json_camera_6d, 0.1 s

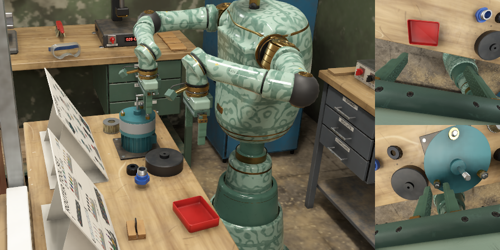R -141 -59 1899, -3 89 45, -29 -44 85, 23. L 22 19 1570, -3 90 44, -29 -43 85, 110. Base. Camera 979, 4 -89 -45
{"right": {"position": [-0.141, -0.059, 1.899], "rotation": [-0.956, 0.102, -0.276, -0.292, -0.436, 0.851], "gripper": 0.023}, "left": {"position": [0.022, 0.019, 1.570], "rotation": [-0.957, 0.101, -0.272, -0.289, -0.434, 0.854], "gripper": 0.110}, "base": [0.000, 0.000, 0.000]}

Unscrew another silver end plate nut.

{"right": {"position": [-0.142, -0.050, 1.903], "rotation": [-0.956, 0.102, -0.276, -0.293, -0.436, 0.851], "gripper": 0.023}, "left": {"position": [0.022, 0.019, 1.570], "rotation": [-0.957, 0.101, -0.272, -0.289, -0.433, 0.854], "gripper": 0.110}, "base": [0.000, 0.000, 0.000]}
